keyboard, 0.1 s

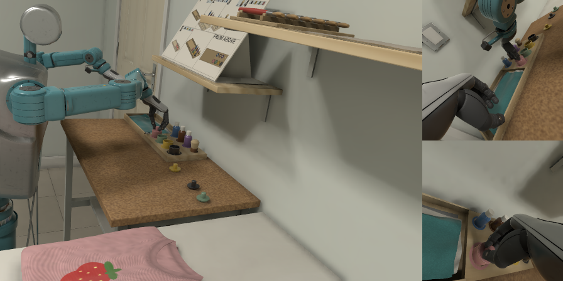R -156 496 1571, 1 100 0, 99 -1 -11, 6, tips 15 36 124, 21 56 125, 4 58 125. L -355 440 1731, 18 98 0, -98 18 3, 23, tips 15 -28 124, 21 -65 125, 4 -66 125. Base. Camera 563, 5 32 95, 99 -15 0

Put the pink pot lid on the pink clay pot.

R> f2 x6 thumb 1 2 -1 index 0 -2 -1 L> x1
